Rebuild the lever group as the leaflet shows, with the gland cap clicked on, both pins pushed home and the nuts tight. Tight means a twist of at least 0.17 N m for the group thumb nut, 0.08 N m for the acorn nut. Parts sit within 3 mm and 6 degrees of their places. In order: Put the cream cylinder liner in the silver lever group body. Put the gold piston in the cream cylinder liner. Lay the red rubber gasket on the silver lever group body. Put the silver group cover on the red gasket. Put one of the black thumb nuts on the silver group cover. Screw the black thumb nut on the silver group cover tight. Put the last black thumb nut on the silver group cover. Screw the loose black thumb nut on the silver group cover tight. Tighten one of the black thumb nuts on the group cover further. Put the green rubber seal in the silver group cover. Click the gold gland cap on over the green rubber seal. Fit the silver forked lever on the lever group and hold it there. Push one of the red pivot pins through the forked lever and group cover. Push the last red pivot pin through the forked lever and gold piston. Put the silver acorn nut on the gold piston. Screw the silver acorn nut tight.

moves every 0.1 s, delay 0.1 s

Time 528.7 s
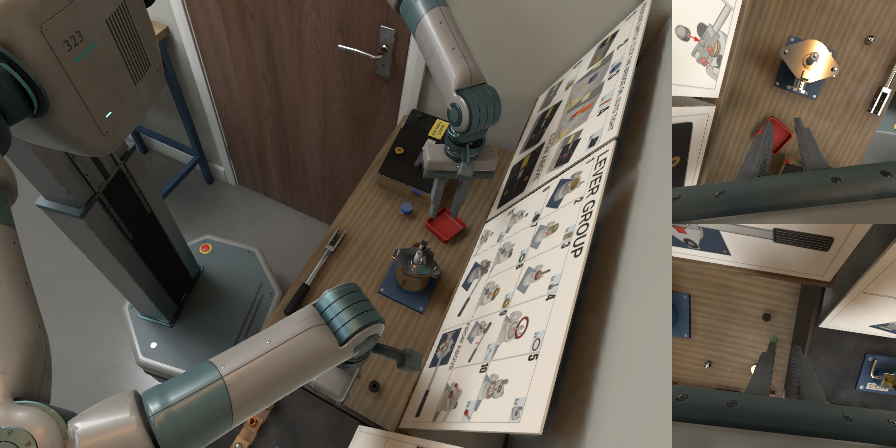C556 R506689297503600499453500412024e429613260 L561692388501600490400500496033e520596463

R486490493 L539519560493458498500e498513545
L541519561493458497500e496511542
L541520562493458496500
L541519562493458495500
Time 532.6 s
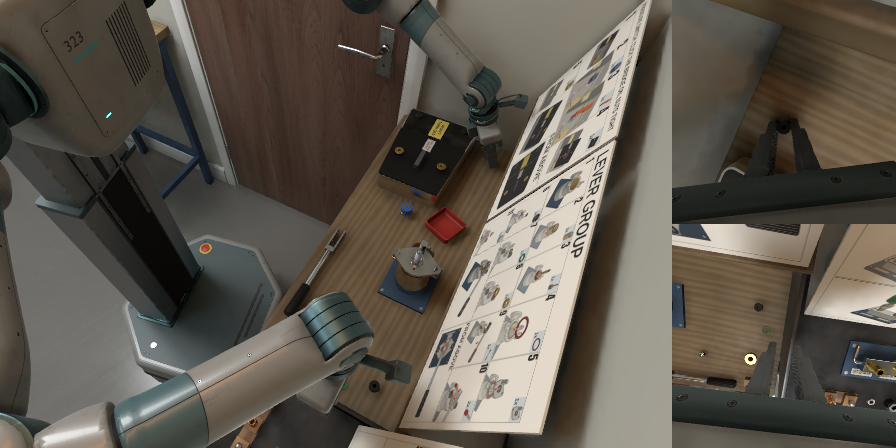C556 R502687294500600500453500412024e424610258 L608724453537593501504500400021e516618485

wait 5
L498498501
hold
L498498502
hold
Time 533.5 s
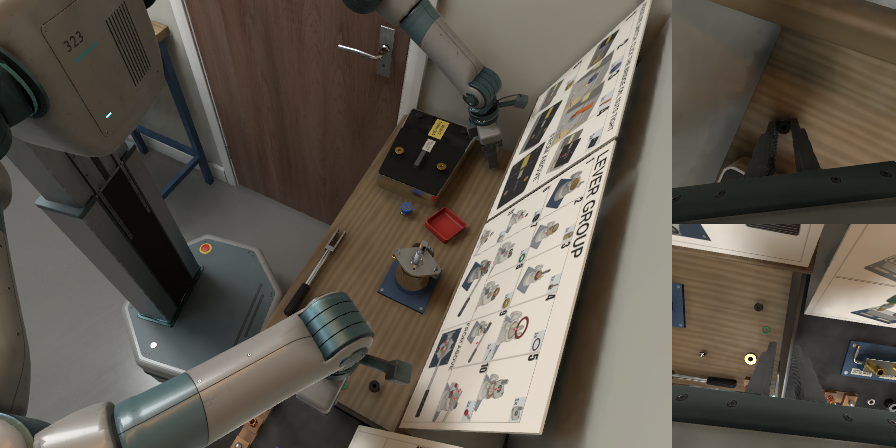C556 R502687294500600500453500412024e424610258 L608724453537593501504500400021e516618485

hold
hold
L492485490500502499500
L486472478500504499500
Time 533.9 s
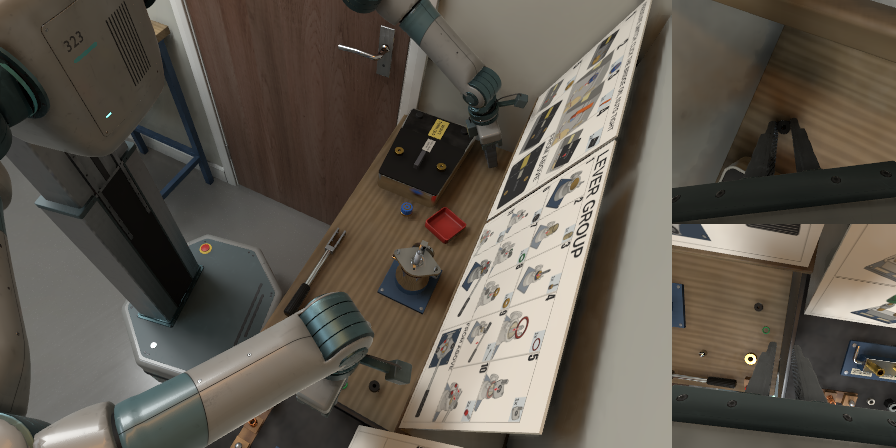C556 R502687294500600500453500412024e424611258 L608724453537593501503500400021e516618485

L477466463500507500500e505467503
L470470453500508501500
L466477446500509501500
L465480442500509501500
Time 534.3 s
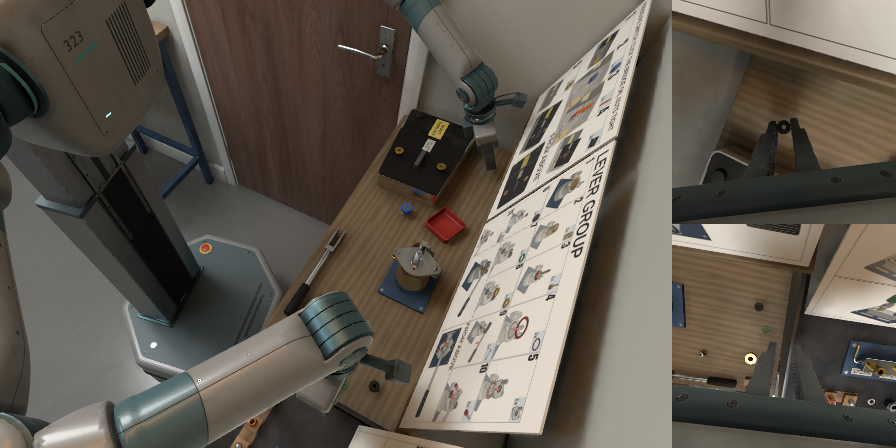C556 R502686294500600500453500412024e424610258 L600714439538593498495500400021e518607487

L465482442500509501500e504484481
L466481442500509500500e504484478
L465481442500509500500e504485475
L465480442500509500500e503488475
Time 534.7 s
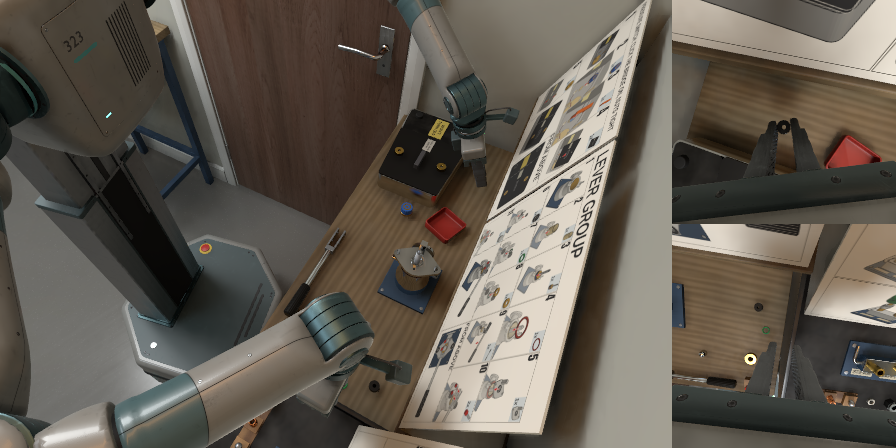C556 R502687294500600500453500412024e424610258 L590709422537593495486500401021e519602483

L465481442500509501500e503488470
L465481442500509501500e502489469
L465482442500509500500e501489468
L465481443500509500500e501491467
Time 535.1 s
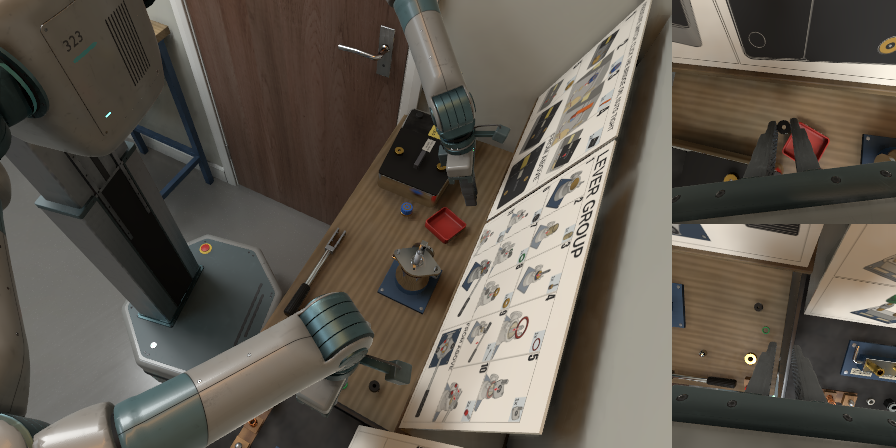C556 R502686294500600500453500412024e424610258 L580703403536593492476501403021e520597475

L465481443499509500500e500491465
L465481443499509501500e499492463
L465481443499509501500e498492460
L465481442500509500500
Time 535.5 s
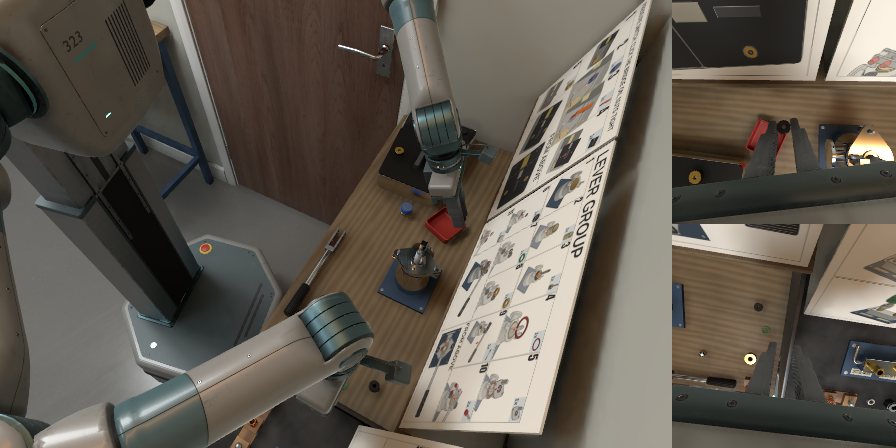C556 R502687294500600500453500412024e424610258 L569697384535593488467500406021e520593464

L465481442500509500500
L466484444500509500500
L471495452500508500500e493502463
L477506463499507500500
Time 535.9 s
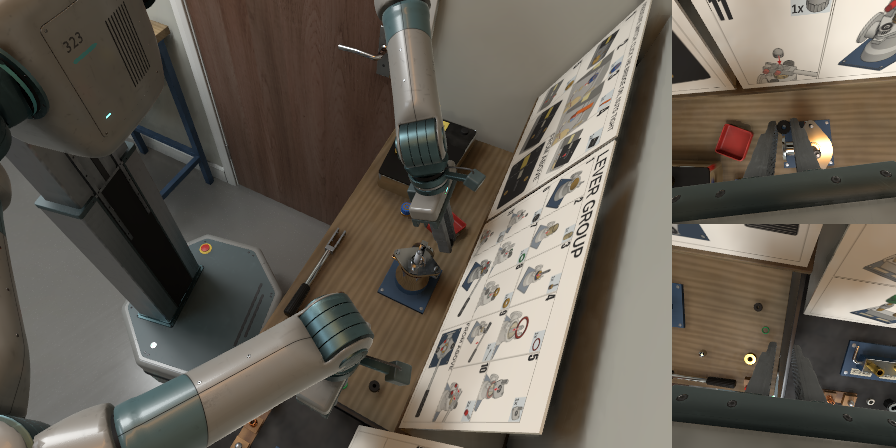C556 R502687294500600500453500412024e424611258 L558691365534593485457500410021e518591452

L485510478
L492507490
hold
hold
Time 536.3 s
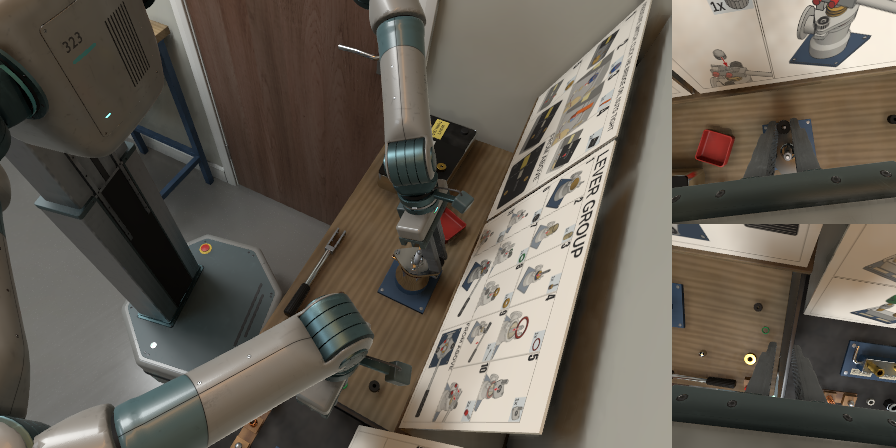C556 R502687294500600500453500412024e425610258 L553694357533593482453500412021e517593444

L499499501500500500500
hold
hold
L499502501
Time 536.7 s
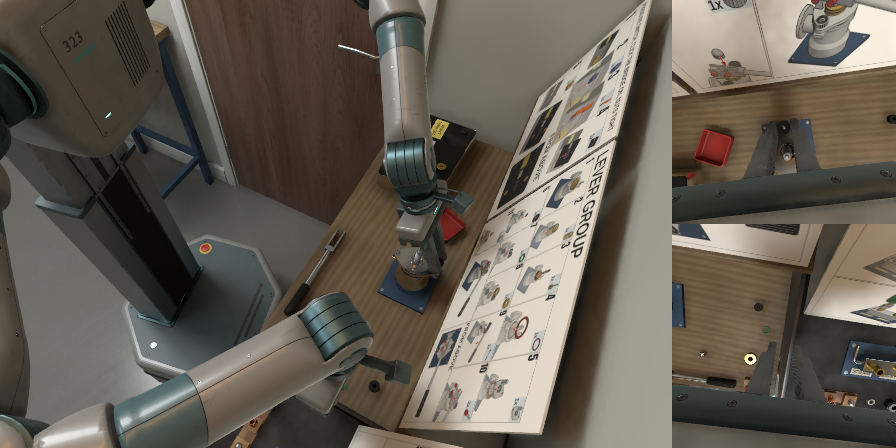C556 R502687294500600500453500412024e425610258 L553694357533593482453500412021e517593444

L500504501
L500507501
L500507501
L499508502
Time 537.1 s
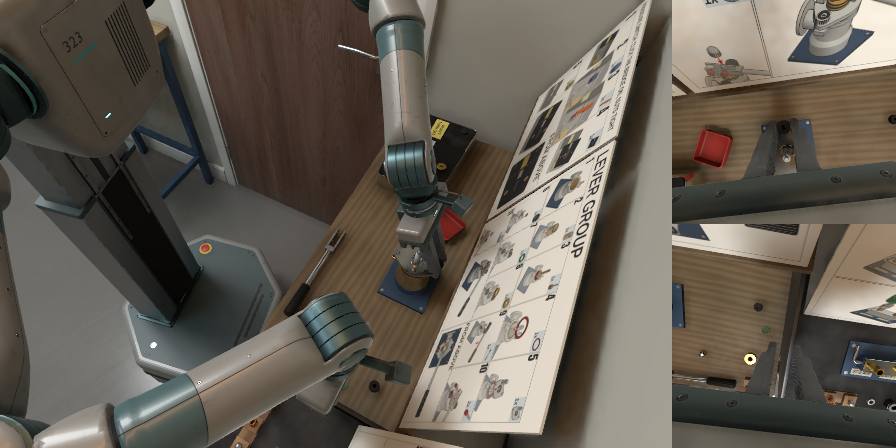C556 R502687294500600500453500412024e425610258 L554696357533593483453500412021e517594443

L499506502
L499506502
hold
hold
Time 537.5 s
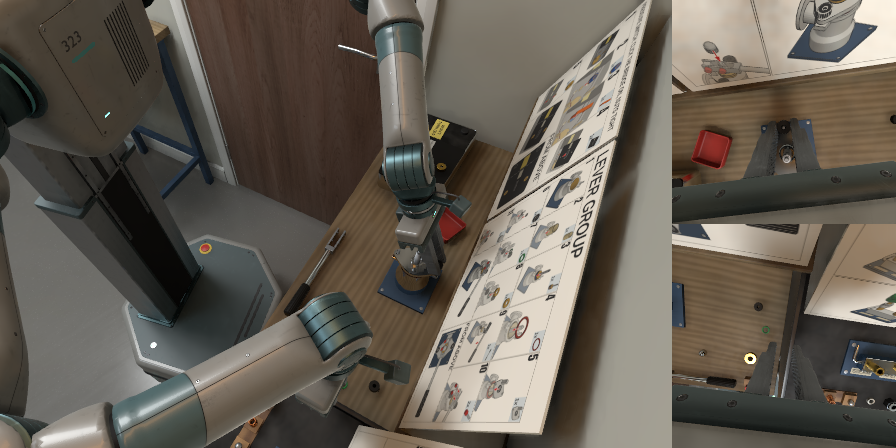C556 R501686294500600500453500412024e425610258 L553697357533593482453500412021e517595443

L500500501
L500496501
L500494501
hold
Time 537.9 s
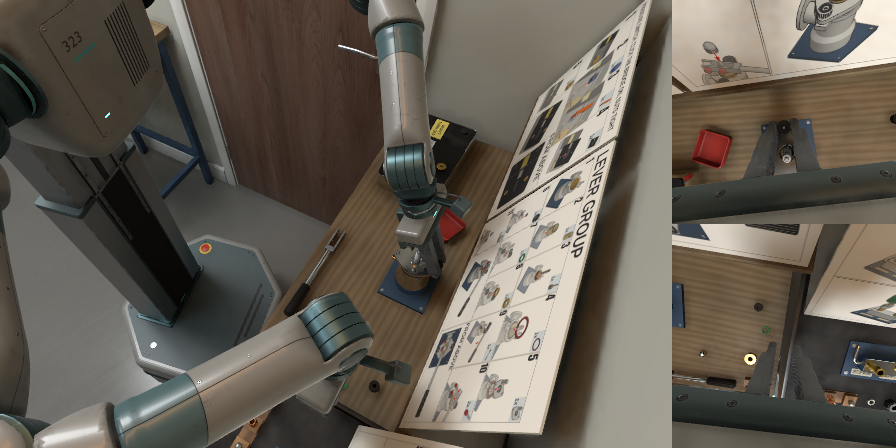C556 R502687294500600500453500412024e425611258 L554697357533593483453500412021e517595443

hold
hold
hold
hold
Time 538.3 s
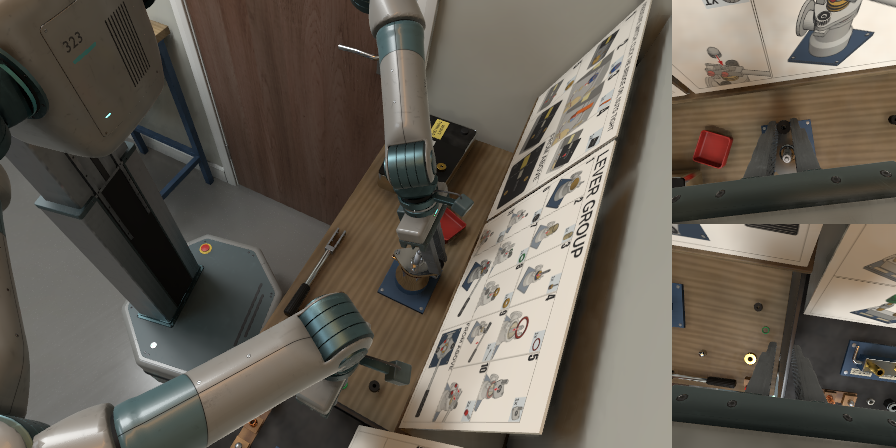C556 R501687294500600500453500412024e424610258 L554696357533593482453500412021e517594444

hold
L500500501
L500500502
hold
L500499502
hold
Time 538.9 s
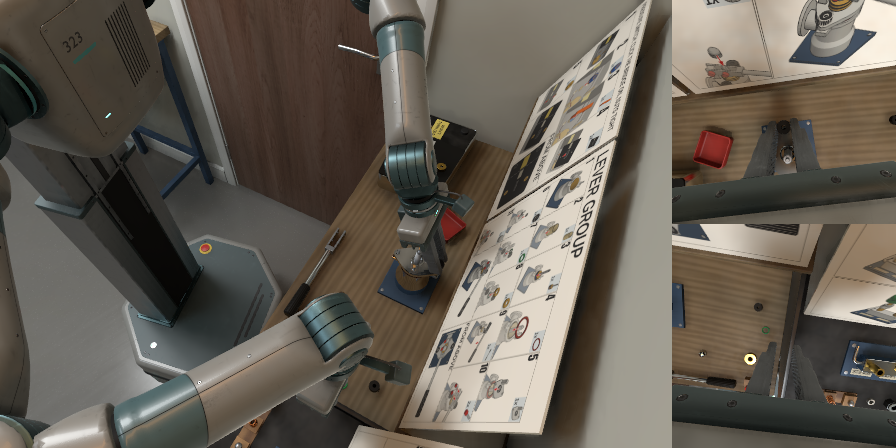C556 R502687294500600500453500412024e425610258 L554696357533593483453500412021e517594444

hold
L499502501
L499505501
L499507501
L499506501
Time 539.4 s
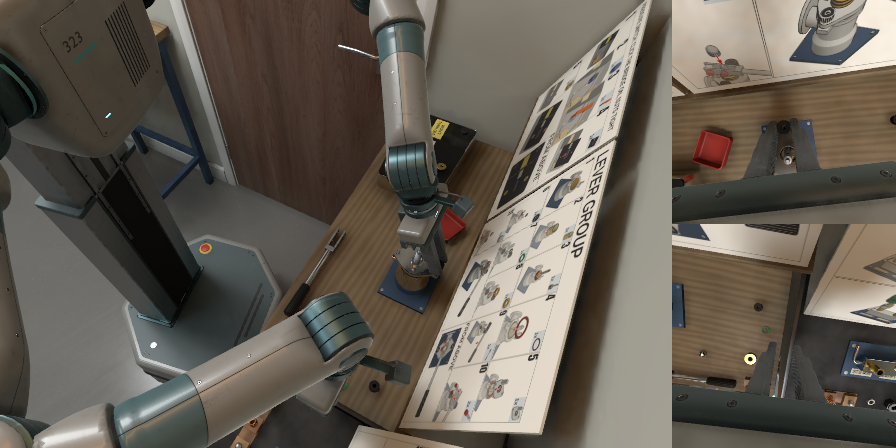C556 R502687294500600500453500412024e425610258 L554697357533593483453500412021e517595444

L499507502
hold
hold
L498501502
L497497503e500497498
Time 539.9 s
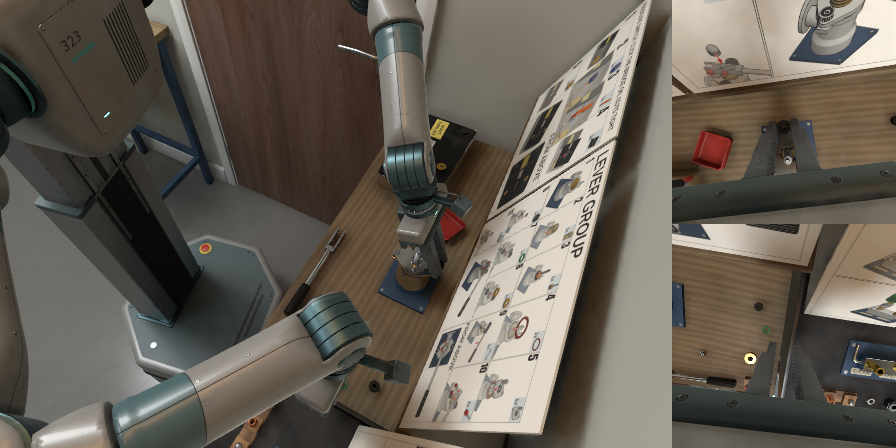C556 R501686294500600500453500412024e425610258 L554697357533593482453500412021e517595444

L497496503
hold
hold
hold
